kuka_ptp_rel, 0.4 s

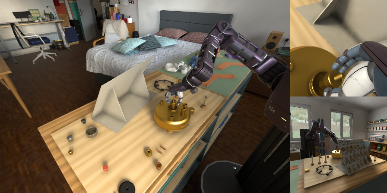R joints 127 30 -130 110 76 -70 108, 529 -131 143, 0 0 -100, 88 -47 1, 31, tips 13 17 104, 21 60 105, 6 61 105, -8 34 51, -18 33 47. Torso joints 623. Base. Camera 675 428 573, -1 -82 -58, -100 2 -1

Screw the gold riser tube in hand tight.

PTP_REL {A1 -4.73, A2 14.78, A3 6.16, A4 -0.09, A5 2.82, A6 20.78, A7 -51.90}
GRIP(31.2)
SET_index({index_x -0.9, index_y 1.2, index_z 0.0})
SET_ring({ring_x 0.0, ring_y -0.1, ring_z 3.0})
SET_little({little_x -0.1, little_y 0.1, little_z 1.0})
